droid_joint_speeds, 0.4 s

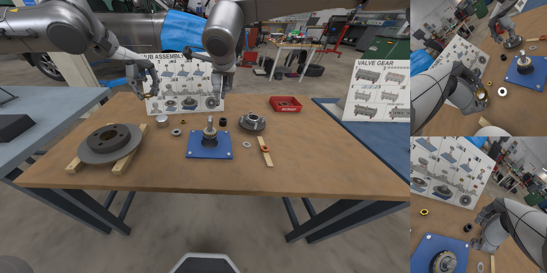R joints 124 46 -99 93 -90 75 -94, 615 -31 177, -1 0 -100, 97 -25 -1, 40, tips 14 23 133, 25 79 135, 6 80 134, -11 43 70. L joints 105 84 -79 125 98 -59 33, 577 214 210, 0 0 -100, -82 57 0, 29, tips 14 -25 134, 26 -71 136, 7 -71 136, -11 -47 60. Torso joints 529. Base. Camera 138 4 414, 74 2 -67, 3 -100 0

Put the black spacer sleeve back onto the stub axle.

[-0.38, -0.07, -0.11, -0.25, -0.28, -0.30, -0.10, 0.56, 0.000, 0.000, 0.000, 0.000, 0.000, 0.000, 0.000, 0.000, 0.000, 0.000, 0.000, 0.000, 0.00, 0.01, 0.00, 0.01, 0.00, 0.00, 0.00, 0.86, 0.000, 0.000, 0.000, 0.000, 0.000, 0.000, 0.000, 0.000, 0.000, 0.000, 0.000, 0.000, 0.000, 0.000, 0.000, 0.000]
